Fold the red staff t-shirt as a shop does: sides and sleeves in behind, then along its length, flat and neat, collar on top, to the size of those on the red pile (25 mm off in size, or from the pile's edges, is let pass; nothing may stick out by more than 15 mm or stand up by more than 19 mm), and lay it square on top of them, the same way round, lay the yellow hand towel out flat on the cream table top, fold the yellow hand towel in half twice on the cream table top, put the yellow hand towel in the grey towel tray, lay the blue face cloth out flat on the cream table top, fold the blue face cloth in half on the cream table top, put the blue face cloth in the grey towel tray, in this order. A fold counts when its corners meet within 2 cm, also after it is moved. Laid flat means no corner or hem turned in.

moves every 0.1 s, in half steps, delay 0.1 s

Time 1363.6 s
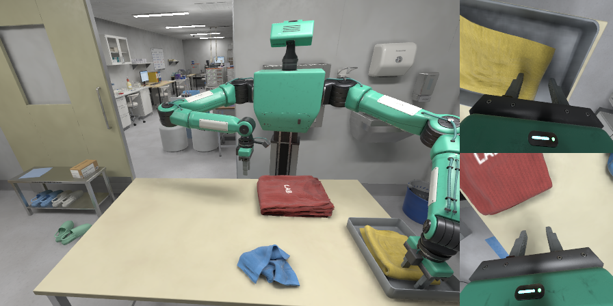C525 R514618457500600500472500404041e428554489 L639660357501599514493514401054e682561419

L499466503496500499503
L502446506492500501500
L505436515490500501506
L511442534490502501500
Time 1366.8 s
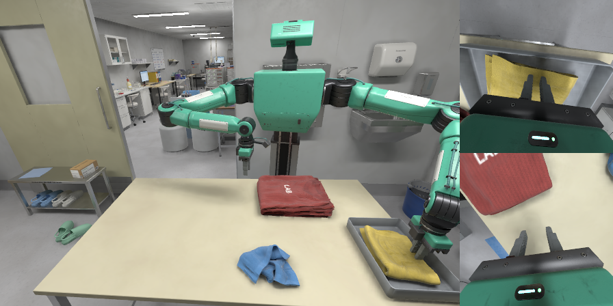C525 R514618457500600500472500404041e428554489 L654657373501600508486508401015e702553433

L500514500
L499502503498500501497
L499498503
hold
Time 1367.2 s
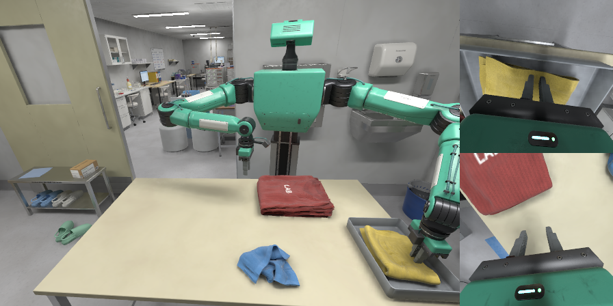C525 R514618457500600500472500404041e428554489 L654660373500600508486508401012e700555432

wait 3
L499500503
hold
L499500503499500498509
L500498506497500499500
L499498511496500501513
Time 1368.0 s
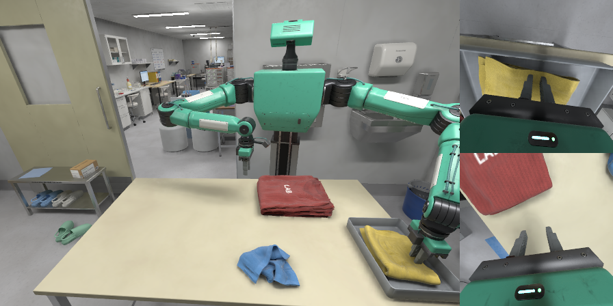C525 R514618457500600500472500404041e428554489 L654660373501600507486507401021e700555432

L501498510496500501500
L501500510496500501508
L502500512
L502498512497500499508
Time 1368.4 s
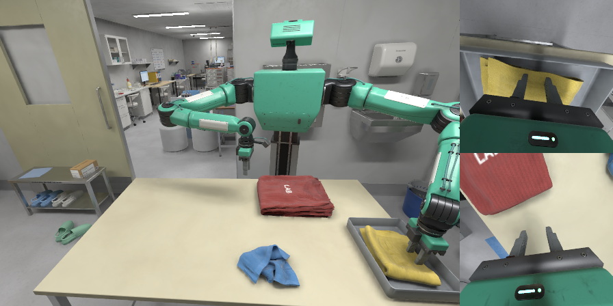C525 R514618457500600500472500404041e428554489 L654660375500600505486504401036e702554434

L501498510
L499500511498500501508
L500500513
L502498512500500500507
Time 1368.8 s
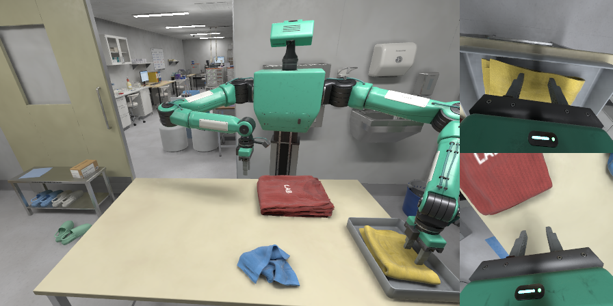C525 R514618457500600500472500404041e428554489 L654660376500600503486503401052e703554435

L501498510
L499500511500500500508
L500500513
L501500510498500501508
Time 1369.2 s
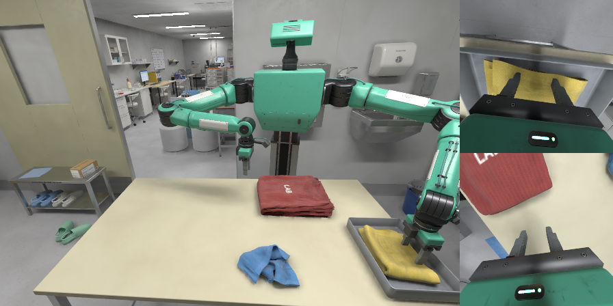C525 R514618457500600500472500404041e428554489 L655660379500600503486503401067e705553437

L501500510
L501498510500500500508
L502498512
L501500510499500498507
